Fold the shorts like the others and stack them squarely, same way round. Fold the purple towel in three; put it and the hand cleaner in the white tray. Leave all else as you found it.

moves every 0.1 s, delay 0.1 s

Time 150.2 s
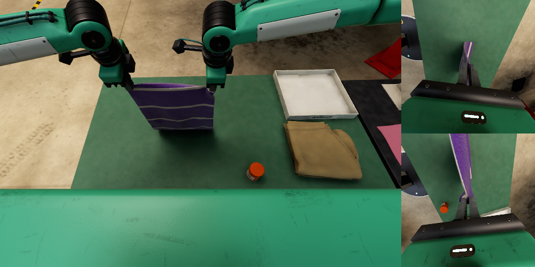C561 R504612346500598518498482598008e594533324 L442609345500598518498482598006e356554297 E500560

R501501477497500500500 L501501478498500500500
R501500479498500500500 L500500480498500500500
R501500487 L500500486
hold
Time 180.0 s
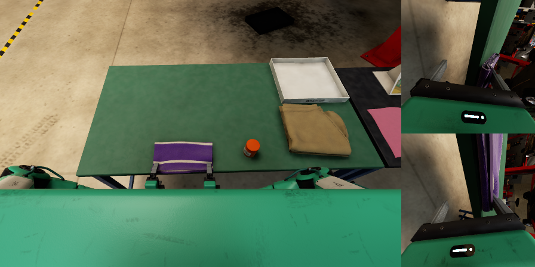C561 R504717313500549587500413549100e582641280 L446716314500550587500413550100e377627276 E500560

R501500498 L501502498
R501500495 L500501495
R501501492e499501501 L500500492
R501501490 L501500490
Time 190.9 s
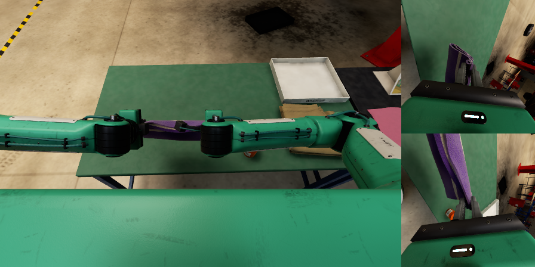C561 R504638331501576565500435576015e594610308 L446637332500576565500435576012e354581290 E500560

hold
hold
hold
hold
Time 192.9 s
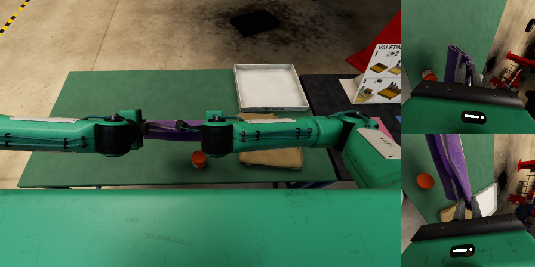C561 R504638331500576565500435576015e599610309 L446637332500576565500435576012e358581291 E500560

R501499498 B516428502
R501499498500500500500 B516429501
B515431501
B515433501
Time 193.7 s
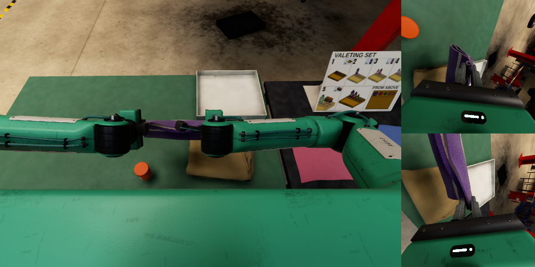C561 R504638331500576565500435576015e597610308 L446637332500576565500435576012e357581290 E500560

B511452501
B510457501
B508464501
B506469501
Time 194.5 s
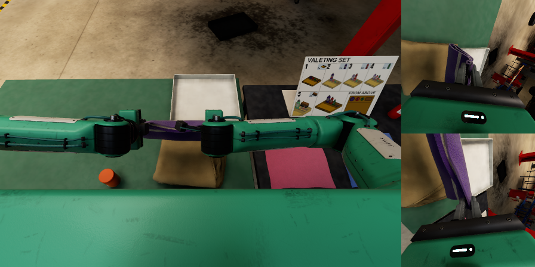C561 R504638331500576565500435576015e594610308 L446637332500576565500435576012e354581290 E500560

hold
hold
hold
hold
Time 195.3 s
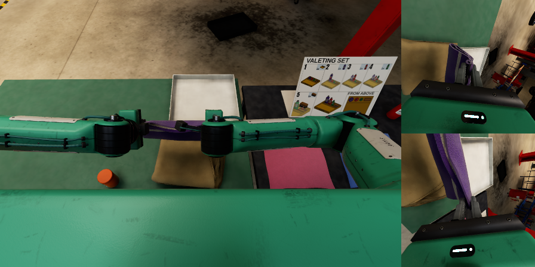C561 R504638331500576565500435576015e595610308 L446637332500576565500435576012e354581290 E500560

hold
hold
hold
hold
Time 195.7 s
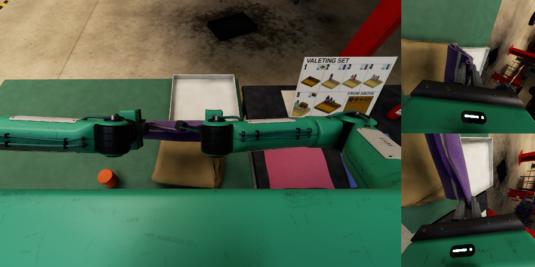C561 R504638331500576565500435576015e595610308 L446637332500576565500435576012e354581290 E500560

hold
hold
R507499513 L506499513
R512499528 L512499527
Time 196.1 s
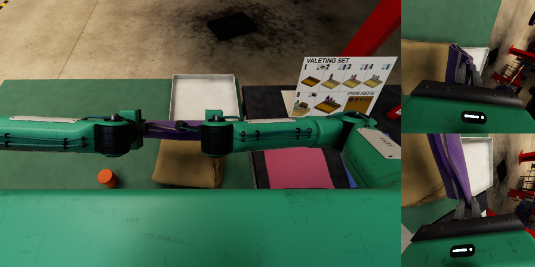C561 R504638332500576565500435576015e596610308 L446637332500576565500435576012e355581291 E500560

R515499536500499500500 L515499533499499500500
R516500535 L515499533
R515498533500499501500 L514499532
R513498533 L513498532e516497518
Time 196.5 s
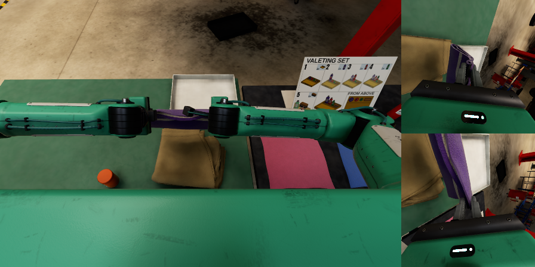C561 R510638347500576564499436576014e603604307 L452637347499577564499436577012e362581298 E500560

R513498538 L512498537e517497518
R513499543 L512499543e520497519
R513498547501500500500 L512499546501500500500e520496519
R513498547 L512499547
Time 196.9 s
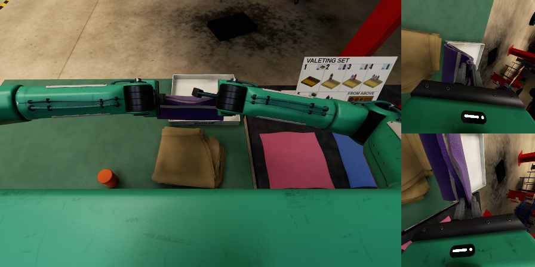C561 R515638365499577564499436577014e606599308 L457637365499577564500436577012e370580307 E500560

R513498546 L512498546
R513498545e498489507 L512498545
R512498545e495489509 L512498545
R512498546501500500500e492492509 L512498546501500499500
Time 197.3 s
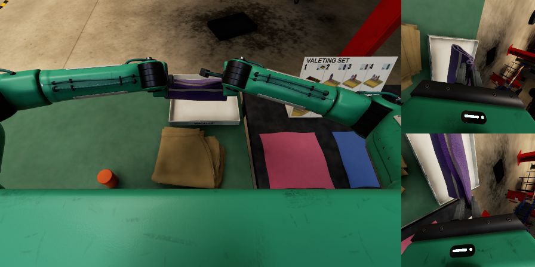C561 R521638386499576565499435576014e605595311 L462637385499576565500435576012e380579314 E500560

R512499546e490494509 L511499547
R512499545e488493510 L511499546501500500500
R512498545501500500500e485493511 L511499546
R511497545502500500500e482493512 L511498545
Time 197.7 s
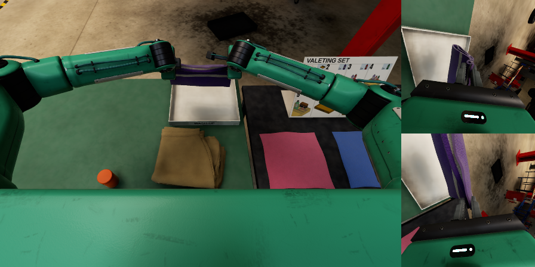C561 R526638406499576565499435576014e600592315 L468637406499576565499435576012e392579321 E500560

R507499541 L508499541502500500500
R504500537502500500500 L504500537
R502501535 L501501535502500500500
R501501533502500500500 L501501533
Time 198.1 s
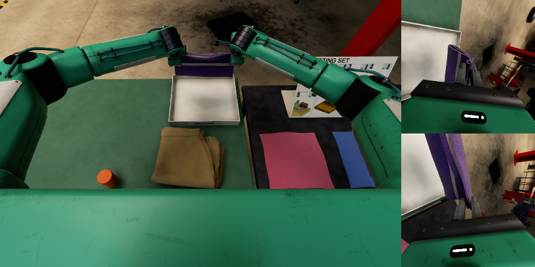C561 R529639424499575566499434575014e591590320 L471638424499575566499434575012e404579325 E500560

R500500524 L500501524
R499500513 L500500514502500500500
R499500508501500500500 L499499509
R499499507 L499499507
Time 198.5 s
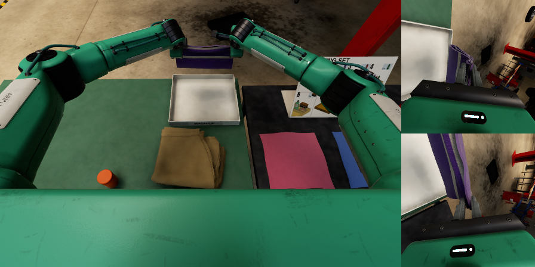C561 R529639434499574567499433574014e585589322 L471639434500573568499432573012e411580326 E500560

R499499505501500500500 L499499504
hold
hold
hold
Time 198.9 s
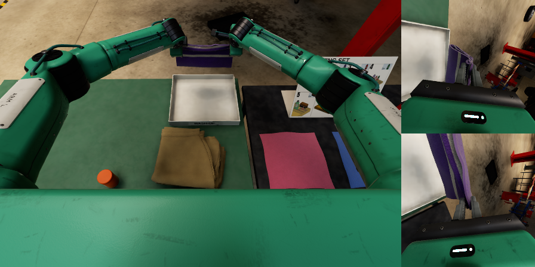C561 R529640436499573568499432573014e583589323 L471639436500573568499432573012e412580327 E500560

hold
hold
hold
R499499498
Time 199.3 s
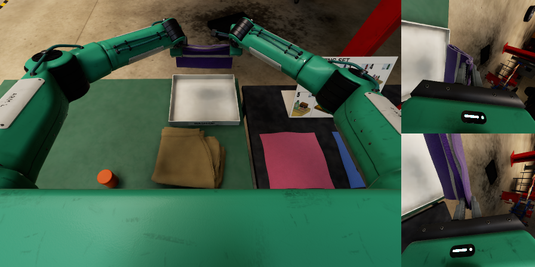C561 R529639436499573568499432573014e584589323 L471639436500573568499432573012e412580327 E500560

hold
hold
R500498498
hold
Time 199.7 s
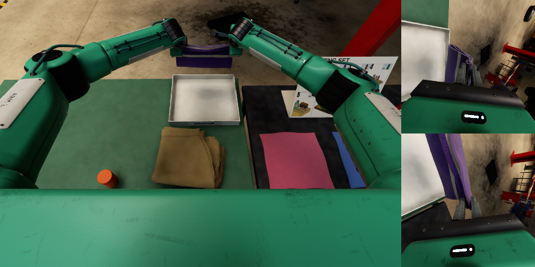C561 R529640436499573568499432573014e584589323 L471639436500573568499432573012e412580327 E500560

hold
hold
hold
hold
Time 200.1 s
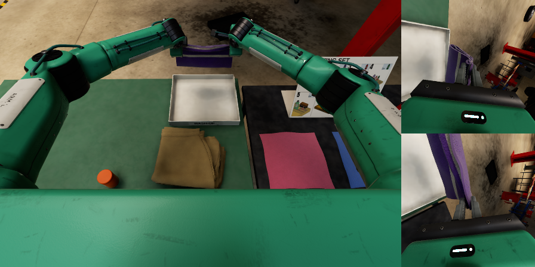C561 R529639436499573568499432573014e584589323 L471639436500573568499432573012e412580327 E500560

R500501498e495501502 L499501498e505501502
R500507498e495507502 L499507498e505507502
R500515498e495515502 L500515498e505516501
R500522499e494521501 L500522498e506523501
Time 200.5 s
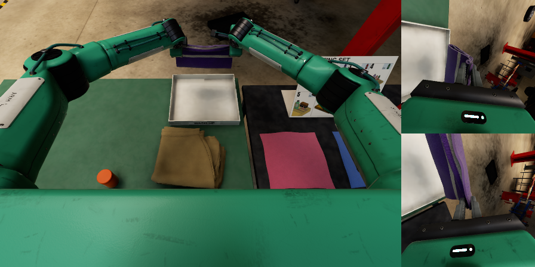C561 R529640436499573568499432573014e584590323 L471639436500573568500432573012e412580327 E500560

R500524499e493523501 L500525499e507524500
R499520499e494521501 L500520499e506521501
R499519498e495520501 L500518498e505521501
R500517498e496520501 L499516498e504521501
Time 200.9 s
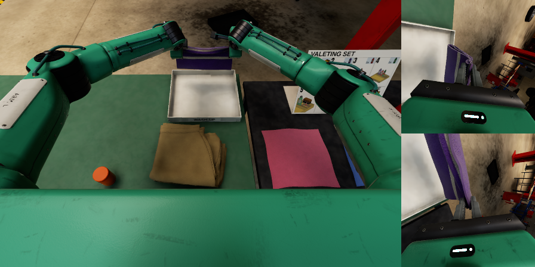C561 R529641436499573568499432573014e583590323 L471640436500573568500432573012e413581327 E500560

R500518498e496521501 L499519498e505522500
R500518499e495520501 L499519499e505522501
R500520499e495521501 L500520499e505522501
R500520499e495522501 L500519499e505523501
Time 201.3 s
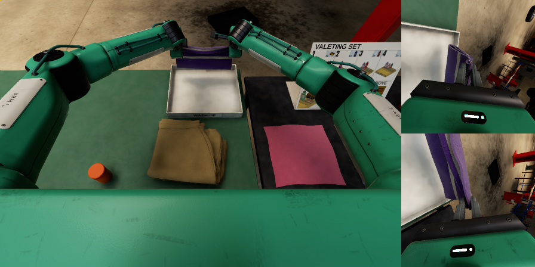C561 R529641436499573568499432573014e583590323 L471640436500573568499432573012e413581327 E500560

R500520498e496522501 L500519498e505523500
R500517498e496520501 L500518498e504521501
R500513498e497518502 L499513498e503519501
R500506499e497511502 L499506498e503512501
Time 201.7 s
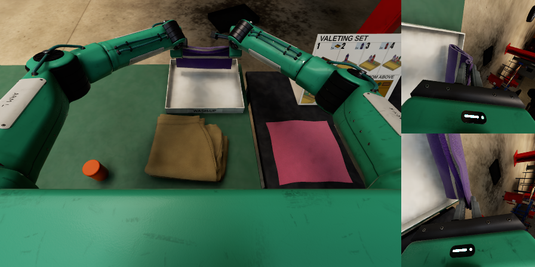C561 R529641436499573568499432573014e583590323 L471640436500573568500432573012e412580327 E500560

hold
hold
L500499498
hold
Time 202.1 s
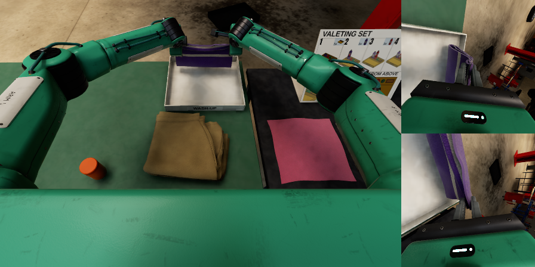C561 R529639436499573568499432573014e584588323 L471638436500573568499432573012e412579327 E500560

hold
hold
hold
hold
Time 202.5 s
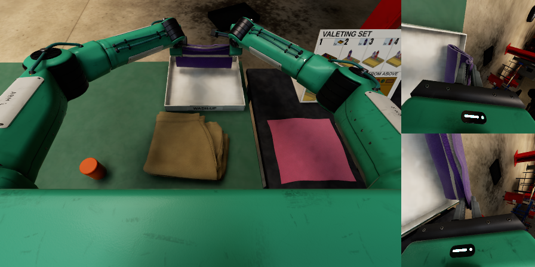C561 R529639436499573568499432573014e584588323 L471638436500573568499432573012e412579327 E500560

hold
hold
hold
hold
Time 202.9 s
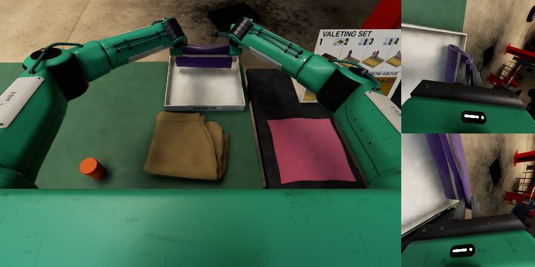C561 R529639436499573568499432573014e584588323 L471638436500573568499432573012e412579327 E500560

hold
hold
R500501503 L500501503501499500500
R500503509501500500500 L500502508
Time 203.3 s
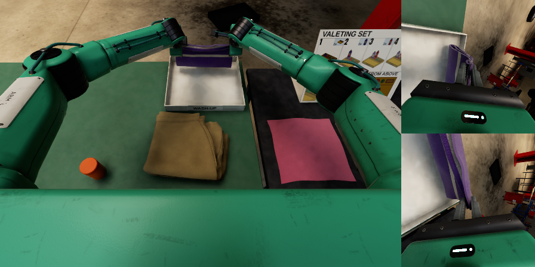C561 R529639437499573568499432573014e583588323 L471638436499573568499432573012e413579327 E500560

R500504512 L500503510
R501504511 L500504509501500500500
R500508506501500500500 L500508504
R500512500502500499500 L499511499502500500500
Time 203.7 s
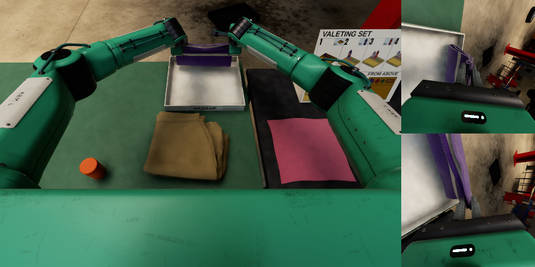C561 R529642442499573569499431573014e577588324 L471641440499572569499431572012e418581328 E500560

R500515489 L500514490
R500516481502500500500 L500515482502500500500
R501516477 L500516478
R500515477501500500500 L500515478501500500500
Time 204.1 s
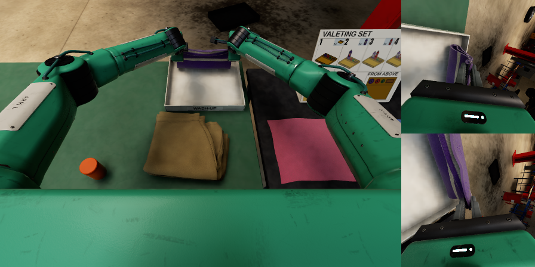C561 R529649437499571571499429571014e582594321 L471648436499571571499429571012e413585326 E500560

R500515478501500500500 L500516479501500500500
R500517478501500500500 L500516479
R501516479 L500517479501500500500e493509495
R500517479 L500517479
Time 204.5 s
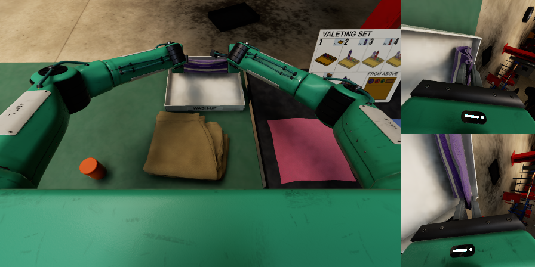C561 R529656428499570572499428570014e588599317 L471655427499570572499428570012e408589323 E500560

R500517479 L501517480
R500518480 L500518480
R500516483 L500516483
R500514485 L500514485
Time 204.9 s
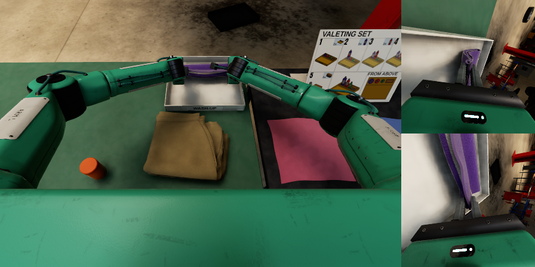C561 R529664420499570571499429570014e591604313 L471663419499569572499428569012e405594321 E500560

R500513486e502506495 L500513486
R500512487e502505496 L500511487
R500506492e500503498 L499507492
hold
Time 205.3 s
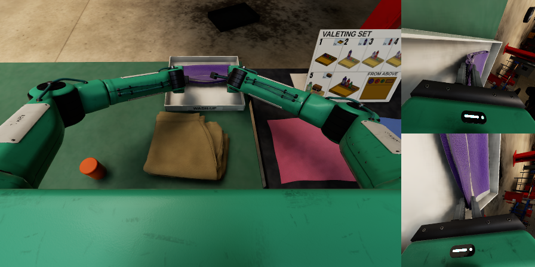C561 R529670414499570572499428570014e593606311 L471668414499569572499428569012e404597319 E500560

R500499499
hold
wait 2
R500502496 L500501496
R500504494 L500504494
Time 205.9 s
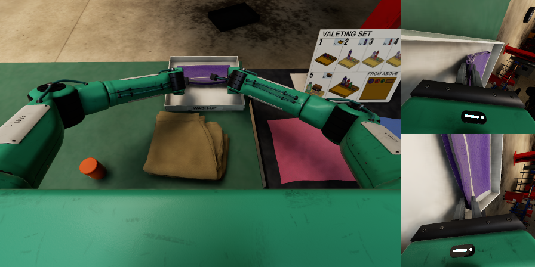C561 R529670414499570571499429570014e593607310 L471669414499569572499428569012e404597319 E500560

R500503496 L500503495
R500500498
hold
hold
hold
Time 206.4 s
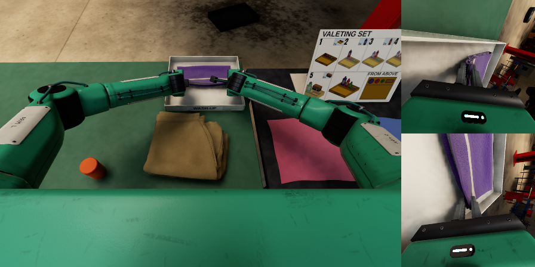C561 R529671413499570571499429570014e593607310 L471670413499569572499428569012e403598318 E500560

hold
R500498500
hold
hold
R500499499
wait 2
R500498500 L500498500500500500508
R500497501501500500510 L500497501500500500510
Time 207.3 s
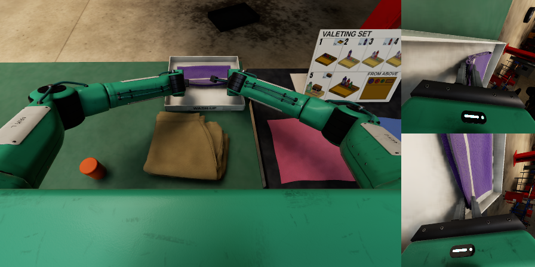C561 R529671413499570571499429570014e593607310 L471670413499569572499428569013e404598318 E500560

R500496501501500500507 L500497501500500500508
R500497501500500500513 L499497501500500500510
R500496502 L499496502
R500496501 L500496501
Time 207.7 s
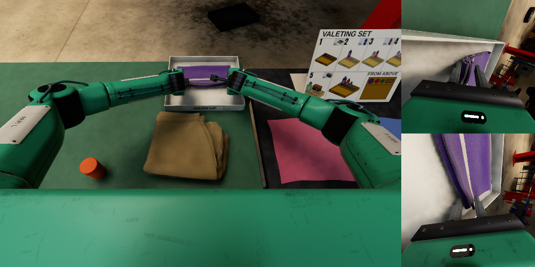C561 R529670414499570572499428570032e593607310 L471669414499570572499428570032e404597319 E500560

R499494495 L500494495
R500492490 L500492490
R500491487 L500491488
R500492487 L501491488
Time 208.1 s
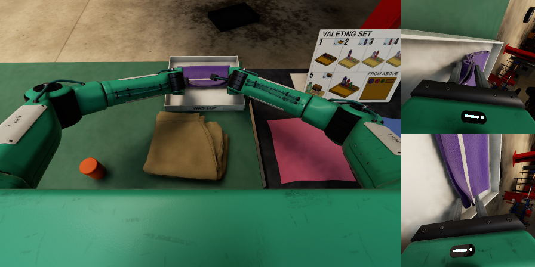C561 R529667411499570572499428570032e596606309 L471666411499570572499428570032e401596318 E500560

R500492488 L500491488e494495500
R501490489 L500490488
R500483487499500500500 L500484486499500500500
R499476485497500500503 L500476485497500500500
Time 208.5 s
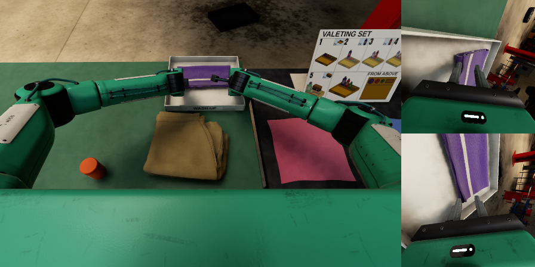C561 R529663406499570571499429570032e600605308 L471662406499570571499428570032e397594318 E500560

R500472484497500500500 L500472485496500500500
R500474485497500500500 L500474485497500500500
R500484491 L500484490
R499493497
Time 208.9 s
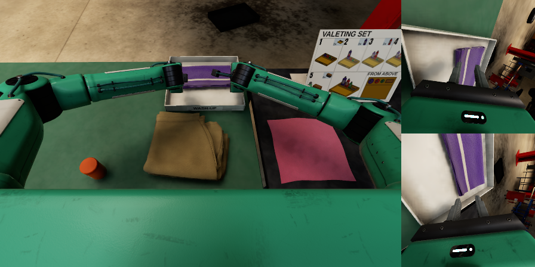C561 R530653401499573569499431573035e604601308 L471652400499573569499431573032e393589318 E500560

hold
hold
hold
hold
R503488489499501500500e507492500 L494487489498496498506
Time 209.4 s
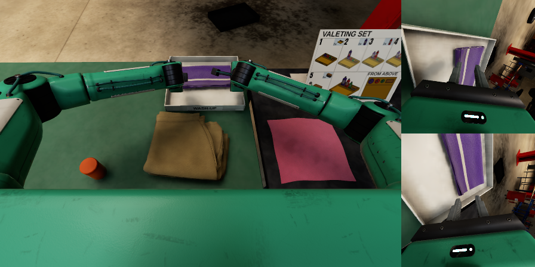C561 R529653401499573568499432573035e604601308 L472652400499573569499431573032e393589318 E500560

R507476480498501501500 L488476480495491496510
R508470476498501501500 L485470476495490496500e484486497
R508473475497501500500 L485473474495490496505
R511480474496502500500 L481480472494488495500
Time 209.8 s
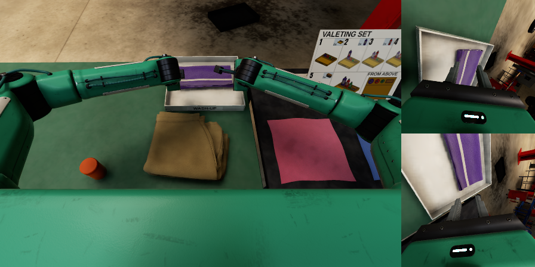C561 R532644393499575567500433575035e611596306 L467643393495577564487436576047e385584316 E500560

R514487472496502501500 L475490468493486495506
R515490470496502501500 L472494467492485495500
R516490469496502501500 L472494466492485494506
R515490470496502501500 L472493466493485494500
